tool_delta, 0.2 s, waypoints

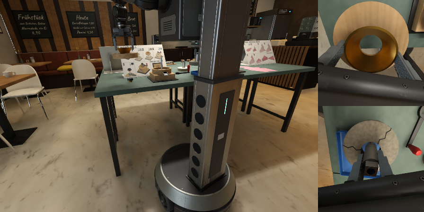R 318 112 1267, 0 100 0, -64 0 77, 28. L -237 17 1054, 0 100 0, 100 0 4, 102. Base. Camera 1049, -1 40 92, 100 4 0

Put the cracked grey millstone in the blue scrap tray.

R454473520500500500472 L499500498500500500490 B500500500
